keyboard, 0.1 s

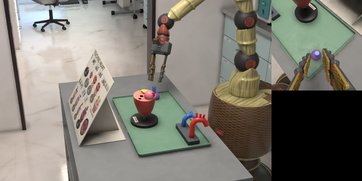R 92 759 1778, -19 89 -42, -91 1 42, 34. Base. Camera 870, 0 42 91, 100 1 0

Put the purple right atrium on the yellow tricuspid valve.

> a2 f7 s3
